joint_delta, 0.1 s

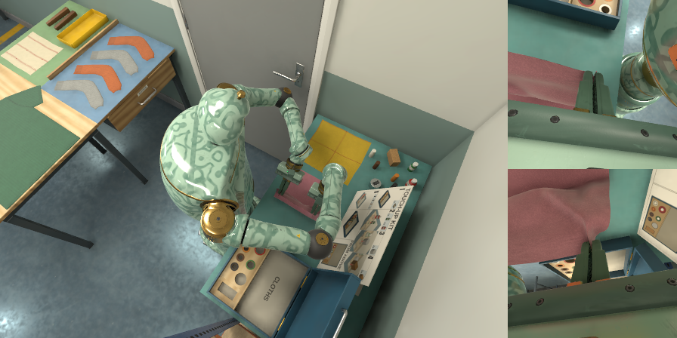R joints 88 16 -99 90 142 -135 69, 404 -120 141, -28 -40 -87, 83 -55 -1, 2. L joints 61 30 -80 118 110 -75 -25, 273 -27 137, -38 -57 -73, -83 55 0, 2. Torso joints 353. Base. Camera 216 -474 1288, -5 44 -90, 100 -1 -6

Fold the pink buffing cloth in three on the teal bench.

R514536500552502509509498 L497484502506499511514498 B500500500
